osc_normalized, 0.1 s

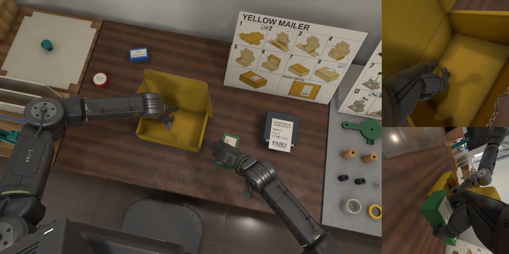R 414 -213 905, 46 -5 -88, 12 99 1, 51, tips 13 7 104, 17 70 105, 3 70 105, -11 71 102, -23 67 92. L 500 34 813, -38 15 -91, -85 34 41, 0, tips 36 -67 75, 22 -119 83, 4 -30 61, -8 -28 55, -17 -29 51. Base. Camera 209 -136 1830, 28 6 -96, 20 -98 0

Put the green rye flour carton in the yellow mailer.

[0.000, 0.000, 0.000, 0.000, 0.000, 0.000, 0.11, 0.000, 0.000, 0.000, 0.000, 0.000, 0.000, 0.000, 0.000, 0.000, 0.000, 0.000, 0.000, 0.000, 0.000, 0.000, 0.000, 0.000, 0.000, 0.000, 0.000, 0.000, 1.00, 0.000, 0.000, 0.000, -0.001, -0.009, -0.011, 0.000, 0.000, 0.000, 0.000, 0.000, 0.000, 0.000, 0.000, 0.000, 0.004, 0.000, 0.000]
